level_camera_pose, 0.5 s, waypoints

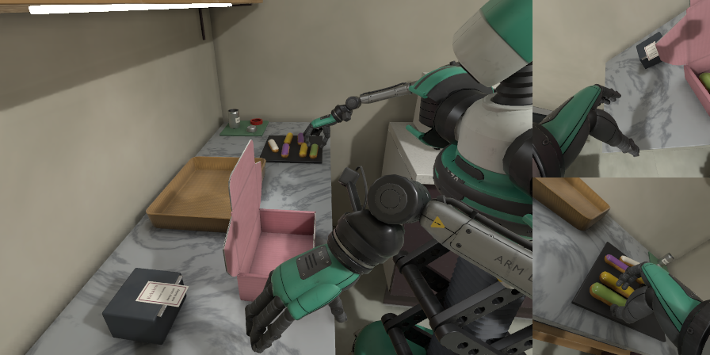R 175 509 1187, -19 98 6, -96 -19 22, 37, tips 15 21 124, 24 72 125, 7 73 126, -10 40 66, -21 39 60. L 25 380 280, -1 100 0, 99 1 10, 96, tips 15 12 123, 21 -106 124, 4 -106 125, -13 -107 122, -28 -104 102. Base. Camera 564, -3 48 88, 100 5 0
R544627547481598506404481522037t500500500i500500500m500500500r500500500l500500500 L506595320499600500599501510096t500500500i500500500m500500500r500500500l500500500 B500500500

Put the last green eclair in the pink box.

R544633547481598506404481522037r500500499
